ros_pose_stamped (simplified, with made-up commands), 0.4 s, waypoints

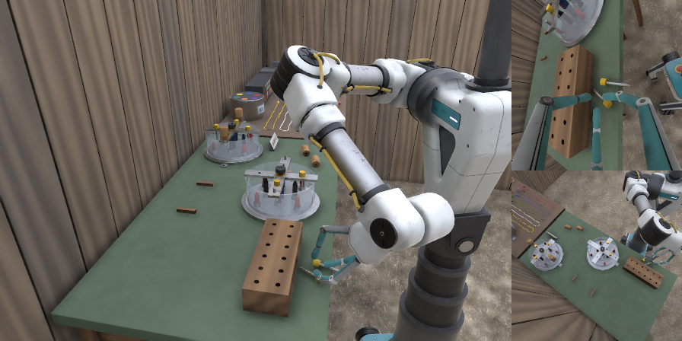R 336 83 52, 44 -51 -74, -49 56 -67, 26, tips 0 -19 199, 17 10 200, -17 10 200. Base. Camera 489 738 625, -2 -89 -45, -100 3 -2
pose: {position: {x: 0.3356, y: 0.0833, z: 0.0522}, orientation: {x: -0.330, y: 0.873, z: -0.337, w: 0.125}}
gripper: {position: 0.0264}
thumb: {thumb_x: 0.0000, thumb_y: -0.0195, thumb_z: 0.1994}
index: {index_x: 0.0169, index_y: 0.0096, index_z: 0.1996}
middle: {middle_x: -0.0173, middle_y: 0.0097, middle_z: 0.1997}
base: {forward: 0.0000, left: 0.0000, turn_left: 0.000}

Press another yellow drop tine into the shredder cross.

pose: {position: {x: 0.3370, y: 0.0820, z: 0.0188}, orientation: {x: -0.335, y: 0.887, z: -0.297, w: 0.112}}
gripper: {position: 0.0269}
thumb: {thumb_x: 0.0000, thumb_y: -0.0181, thumb_z: 0.1994}
index: {index_x: 0.0156, index_y: 0.0092, index_z: 0.1997}
middle: {middle_x: -0.0160, middle_y: 0.0093, middle_z: 0.1997}
